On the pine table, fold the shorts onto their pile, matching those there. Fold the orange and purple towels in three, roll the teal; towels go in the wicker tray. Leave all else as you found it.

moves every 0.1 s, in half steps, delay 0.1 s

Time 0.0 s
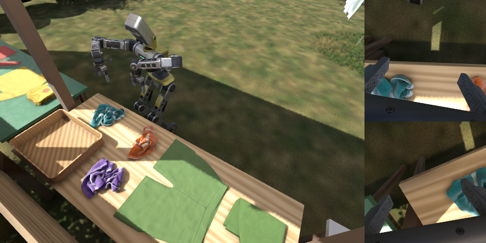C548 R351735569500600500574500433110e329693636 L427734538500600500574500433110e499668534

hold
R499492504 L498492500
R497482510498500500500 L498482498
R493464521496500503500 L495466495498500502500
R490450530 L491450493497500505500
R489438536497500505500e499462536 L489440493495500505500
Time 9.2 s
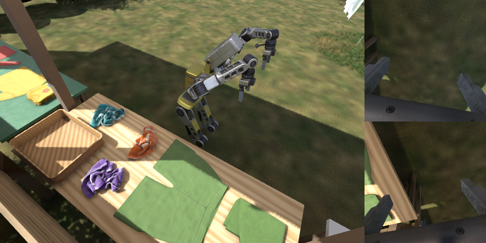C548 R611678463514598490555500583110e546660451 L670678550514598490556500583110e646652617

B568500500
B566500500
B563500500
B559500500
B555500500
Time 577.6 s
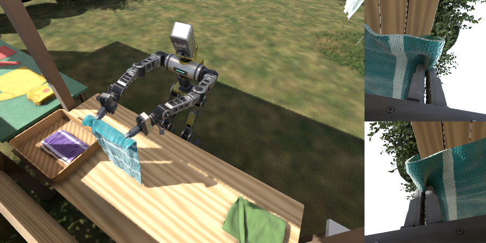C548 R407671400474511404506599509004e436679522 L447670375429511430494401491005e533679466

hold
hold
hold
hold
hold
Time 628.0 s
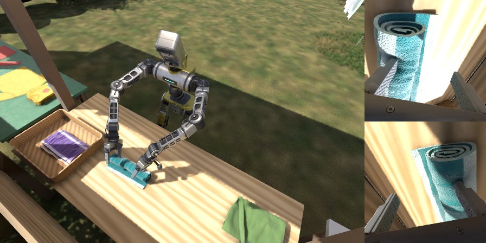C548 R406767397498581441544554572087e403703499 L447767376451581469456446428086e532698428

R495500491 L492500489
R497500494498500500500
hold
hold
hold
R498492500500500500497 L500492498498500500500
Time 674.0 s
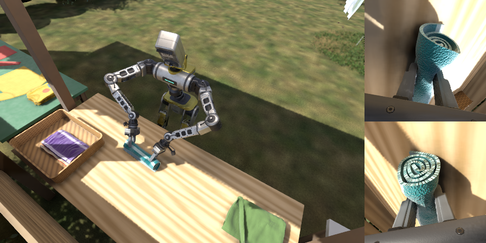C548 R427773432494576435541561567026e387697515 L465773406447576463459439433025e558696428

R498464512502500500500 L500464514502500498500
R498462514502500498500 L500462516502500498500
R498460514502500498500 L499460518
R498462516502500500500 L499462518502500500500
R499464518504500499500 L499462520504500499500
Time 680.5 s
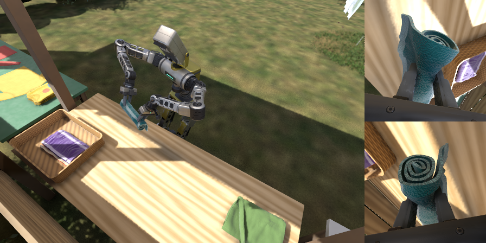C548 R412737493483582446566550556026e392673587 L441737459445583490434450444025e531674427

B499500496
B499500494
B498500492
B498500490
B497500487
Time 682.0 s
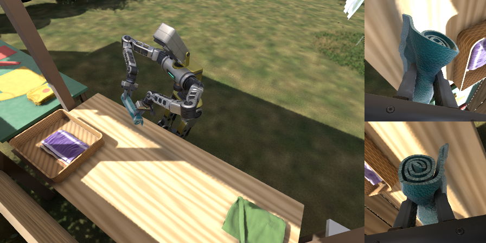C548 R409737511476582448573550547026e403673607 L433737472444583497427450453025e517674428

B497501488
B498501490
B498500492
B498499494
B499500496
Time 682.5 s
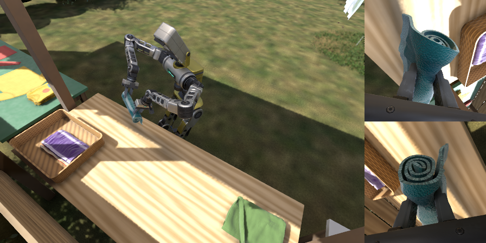C548 R409737515474582449574550544026e406673611 L432737476444583499425450456025e514674429

hold
B500500499
B499500497
B498500494
B498500491
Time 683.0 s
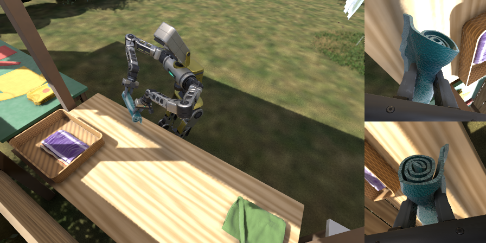C548 R408737517474582450575550543026e407673613 L431737477444583500425450457025e513674429

B497500489
R500500500500500498500 B497500487
B497500486
B496500485
B496500484
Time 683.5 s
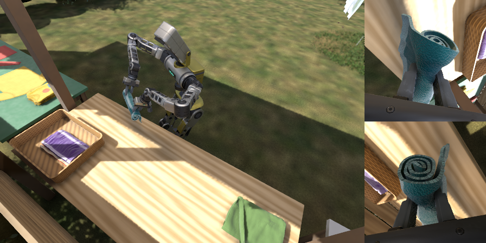C548 R408736522472582451577550540026e410673617 L429736481444583502423450460025e509674430

B496500483
B496500482
B496500483
B496500483
B496500484
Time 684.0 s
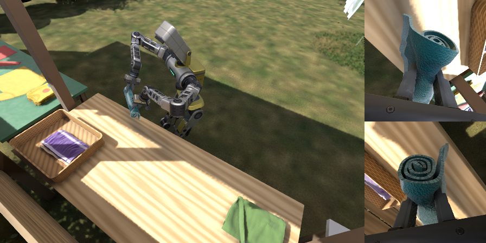C548 R409737530469582452579550535025e417673625 L427737488445583506421450465025e504674431

B496500485
B497500487
B497500489
B497500491
B498500492
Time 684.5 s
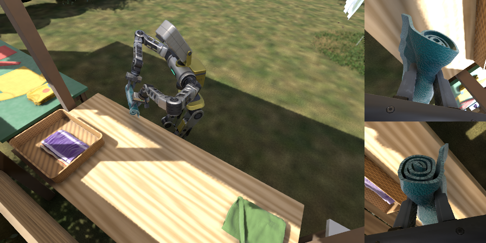C548 R409737536467582454581550531025e422673631 L425737493445583509419450469025e499674433

B499500494
hold
hold
B499500498
B499500495
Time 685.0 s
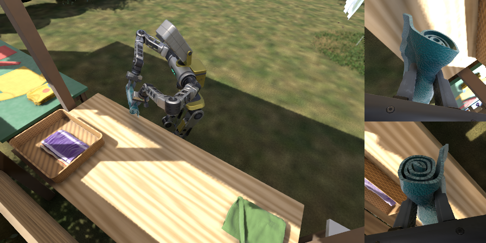C548 R410737538466582455582550529025e424673633 L425737495445583510419450471025e497674434

B498500493
B498500491
B497500489
B497500487
B496500485
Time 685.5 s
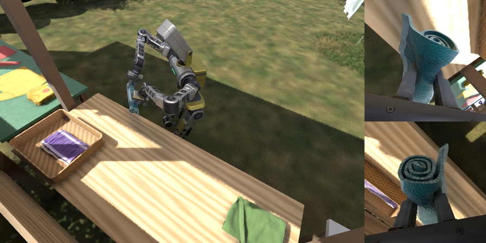C548 R410737543464582456583550526025e428673637 L424737499446583512418450474025e494674435

B496500484
B496500483
B496500483
B496500483
B496500483
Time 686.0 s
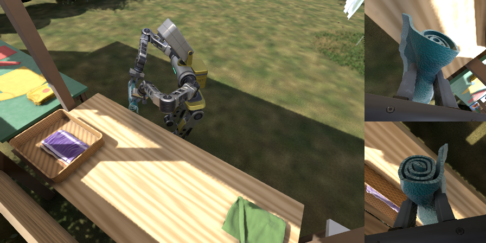C548 R412737551462582458584550521025e436673643 L423737506446583515416450479025e489674438

B496500484
B496500484
B496500485
B497500487
B497500489
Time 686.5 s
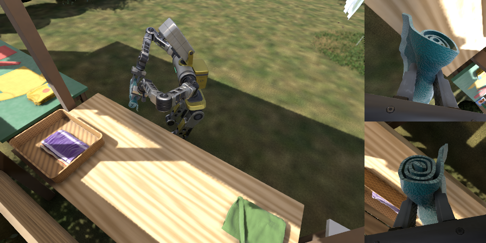C548 R413737557459582460585550517025e442673648 L422737512447583518415450483025e485674440

B498500491
B498501493
B499500495
hold
B500500499
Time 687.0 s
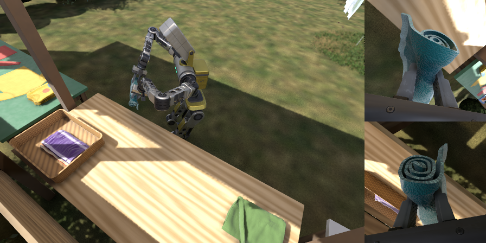C548 R414736560458582462586550514025e446673651 L422737515448583519415450486025e482674442

B499500497
B499500494
B498500492
B497500490
B497500487
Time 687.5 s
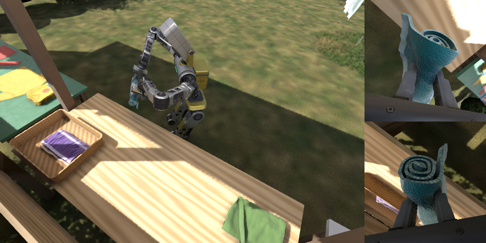C548 R415737563458582463586550512025e449673653 L422737517448583520414450487025e480674443

B497500485
B496500484
B495500484
B496500483
B496500483
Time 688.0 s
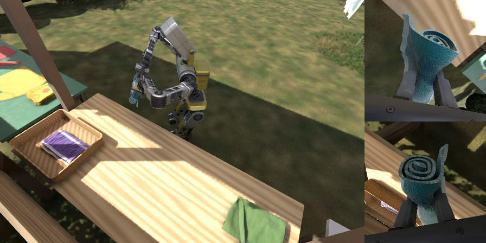C548 R418736569456582465586550508025e455673656 L422737523449583523414450492025e477674445

B496500484
B496500485
B497501486
B497501488
B498500490
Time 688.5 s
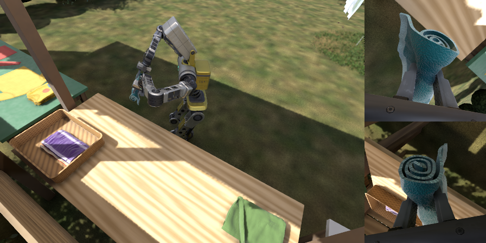C548 R421737576454582468587550503025e464673661 L422737530451583526414450497025e472674449

B498499493
B499500495
hold
B500500498
B499500497
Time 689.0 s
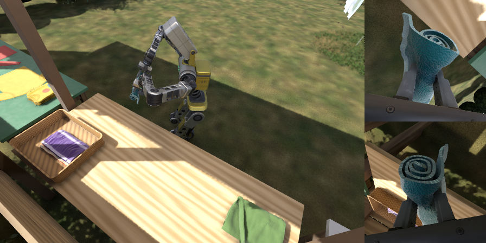C548 R422737578453582468587550501025e466673662 L422737532451583527414450499025e470674450

B498500494
B498500492
B497500490
B497500488
B497500486
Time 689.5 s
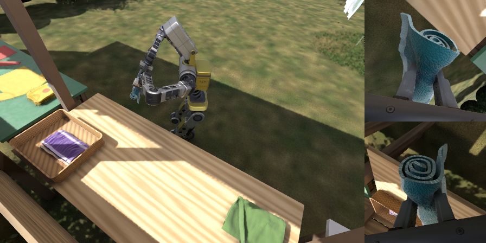C548 R423737581452582470587550498025e471673665 L422737536452583529414450502025e468674452

B496500485
B496500484
B496500483
B496500482
B496500483
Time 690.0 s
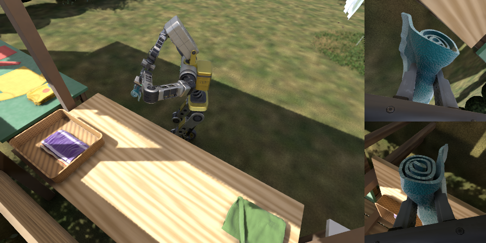C548 R427737588450582473586550493025e480673668 L423737542454583531414450507025e464674456

B496500484
B496500484
B496500485
B497500487
B497500490
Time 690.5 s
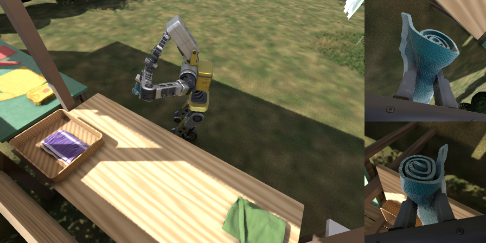C548 R431737594449582476586550488025e487673671 L425737548456583534414450511025e461674460

B498500492
B499500494
B499500496
hold
B499500498
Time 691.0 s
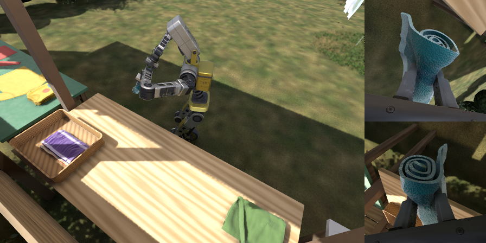C548 R433737596448582477586550486025e491673672 L425737551457583535415450513025e459674462

B499500496
B499500493
B498500491
B497500489
B497500487
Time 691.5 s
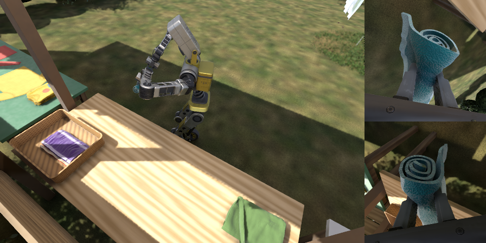C548 R434737598448582478585550485025e494673673 L426737553457583536415450515025e458674463

B497500485
B496500484
B495500483
B496500483
B496500483
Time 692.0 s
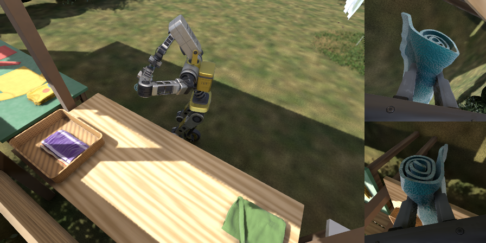C548 R440736604446582481584550479025e504673675 L428736560460583538416450521025e454674469

B496500484
B496500485
B497500486
B497500488
B497500490
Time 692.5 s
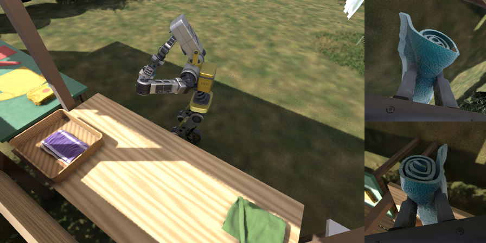C548 R444737609446582484583550474025e513673676 L430737566462583541417450525025e451674473

B498500492
B499500495
B500500497
B499500497
B498500492
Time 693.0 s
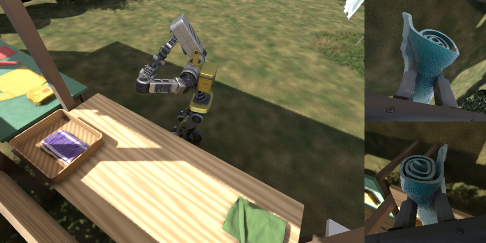C548 R446737611445582485582550473025e515673677 L431737568463583541418450527025e451674475

B496500485
B495501479
B494501477
B494500477
R500500502 B495500480
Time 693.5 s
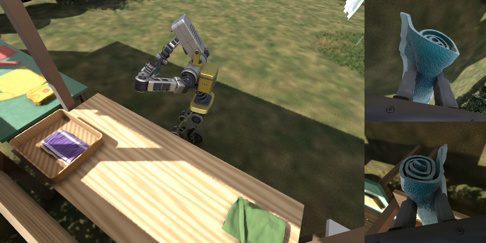C548 R452736617444582489580550467025e527673677 L435737575466583544420450533025e447674481

R500500502 B497500485
B498500492
B503500498
B514500500
B529500500
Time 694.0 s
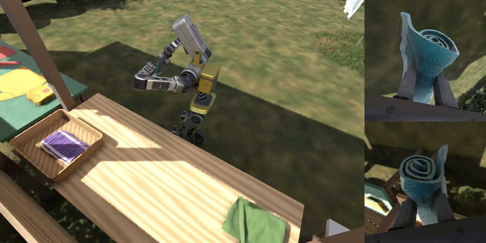C548 R455736620444582491579550465025e531673678 L436736578467583545421449535025e446674483

B542500500
B553500501
B559500501
B562500500
B561500500
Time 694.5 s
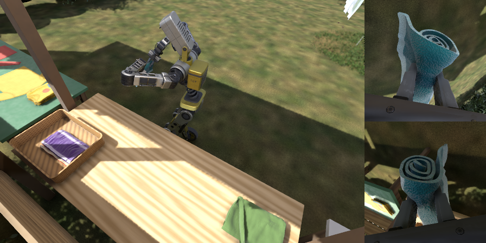C548 R427737631444582491579550465025e504673689 L409737589467583545421450535025e419674495

B557500500
B550500500
B539500500
B526500500
B512500500
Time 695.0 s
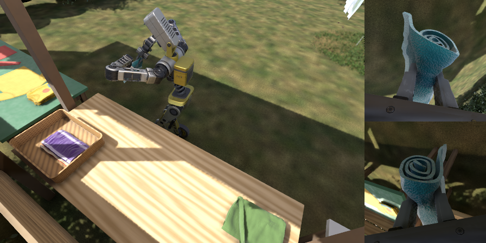C548 R405737641444583491579550465025e481673699 L386737599467583545421450535025e396674504

hold
B499500500
B501500500
hold
B503500500
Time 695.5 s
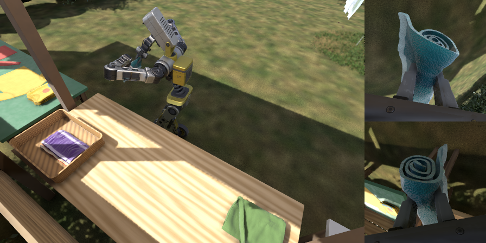C548 R404737641444582491579550465025e480673699 L385737599467583545421450535025e395674504

B504500500
B505500500
B505500500
B505500500
B506500500
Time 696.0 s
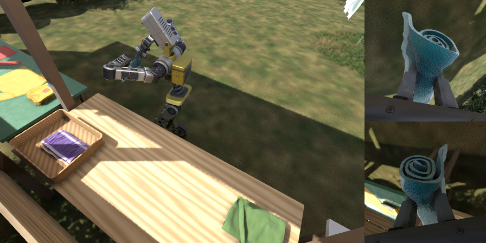C548 R402737642444582491579550465025e479673700 L383737600467583545421450535025e394674505

B507500500
B507500500
B507500500
B508500500
B508500500
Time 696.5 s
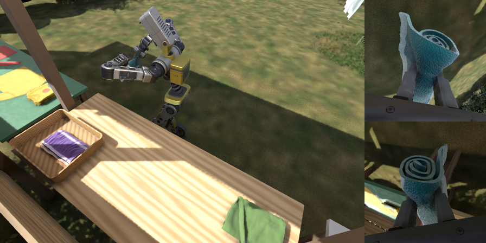C548 R399736643444582491579550465025e475673701 L380736601467583545421450535025e391674506

B508500500
B509500500
B510500500
B510500500
B510500500
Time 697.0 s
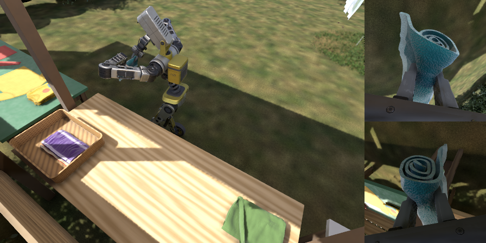C548 R394737645444582491579550465025e471673703 L376737603467583545421450535025e386674508

B510500500
B511500500
B511500500
B511500500
B511500500
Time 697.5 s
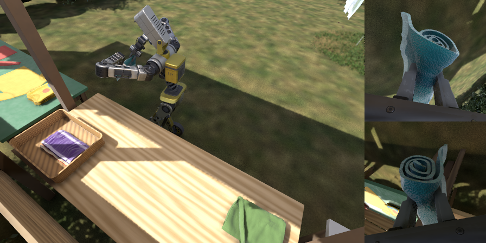C548 R389737647444582491579550465025e466673705 L370737605467583545421450535025e381674510

B511500500
B511500500
B511500500
B511500500
B511500500
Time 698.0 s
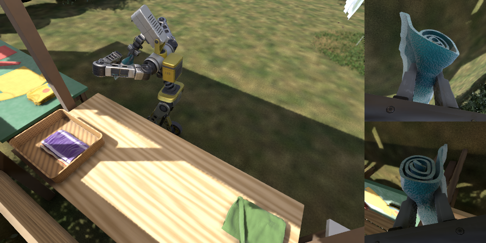C548 R383737650444582491579550465025e459673708 L364737608467583545421450535025e374674513

B511500500
B511500500
B511500500
B510500500
B510500500
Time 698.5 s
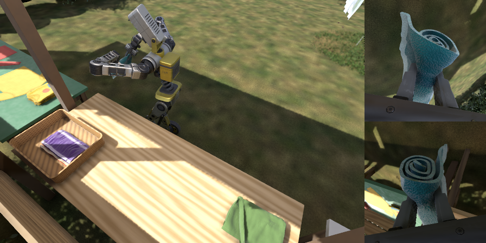C548 R378737652444582491579550465025e454673710 L359737610467583545421450535025e369674515

B510500500
B510500500
B509500501
B509500501
B508500500
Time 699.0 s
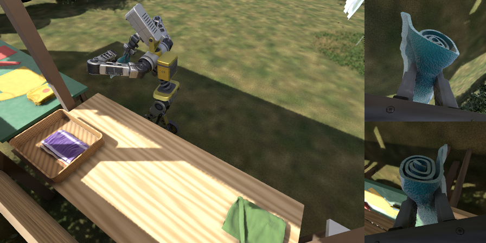C548 R373737654444582491579550465025e449673712 L354737612467583545421450535025e364674517

B508500499
B508500500
B507500500
B506500500
B506500500
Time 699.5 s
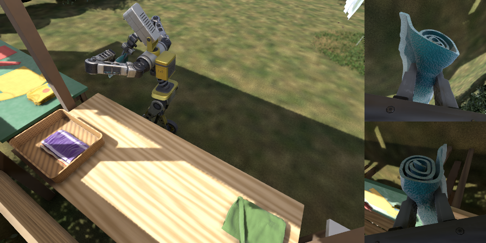C548 R369737655444582491579550465025e446673713 L351737613467583545421450535025e361674519

B506500500
B505500500
B504500500
B503500500
B503500500
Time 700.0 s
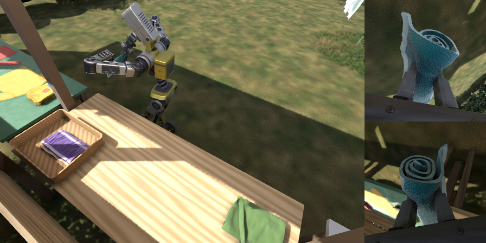C548 R367737656444582491579550465025e443673714 L349737614467583545421450535025e359674520

hold
B502500500
hold
hold
B501500500
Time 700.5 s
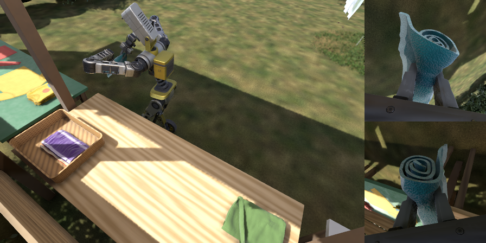C548 R366737656444582491579550465025e442673715 L348737615467583545421450535025e358674520

B502500500
B504500500
B506500500
B507500500
B508500500
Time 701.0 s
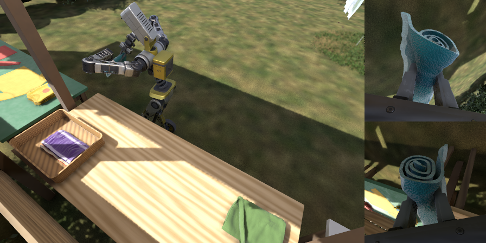C548 R365737657444582491579550465025e441673715 L346737615467583545421450535025e356674521

B509500500
B510500500
B510500500
B510500500
B510500500
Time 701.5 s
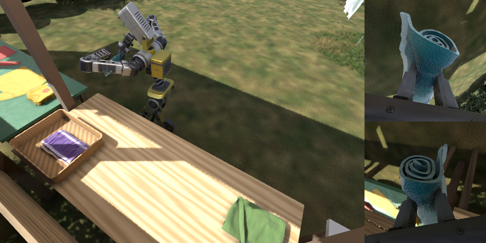C548 R360737659444582491579550465025e437673717 L341737617467583545421450535025e352674523

B510500500
B509500500
B508500500
B507500500
B506500500
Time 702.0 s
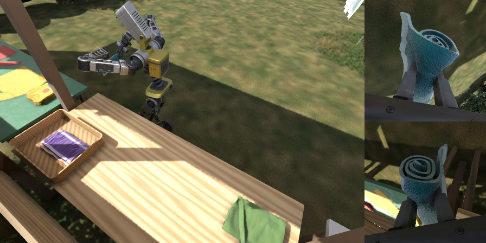C548 R355737661444582491579550465025e431673719 L336737619467583545421450535025e346674525

B504500500
B503500500
hold
B502500500
B504500500
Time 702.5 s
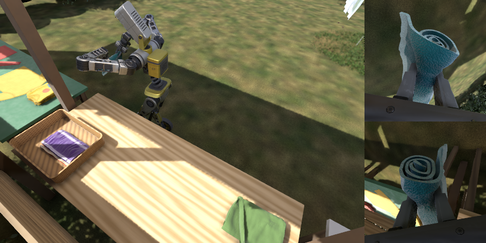C548 R354737662444582491579550465025e430673720 L335737620467583545421450535025e345674525

B507500500
B509500500
B509500500
B507500500
hold
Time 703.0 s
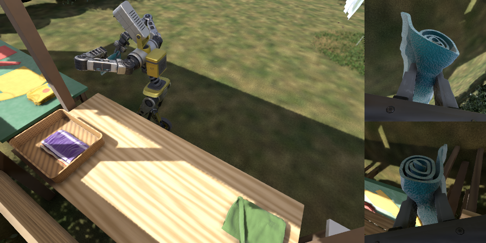C548 R350737663444582491579550465025e426673722 L331737621467583545421450535025e341674527

hold
B500500502
B501500503
B501500504
B501500505
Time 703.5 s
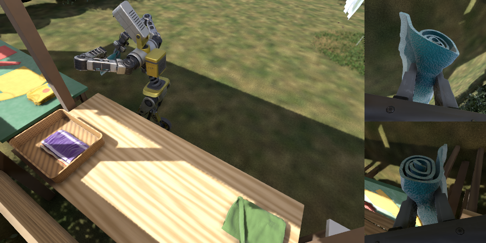C548 R349737663444582490580550465025e425673722 L331737621467583545421450534025e341674526

B501500506
B501500508
B501500509
B501500510
B502500511
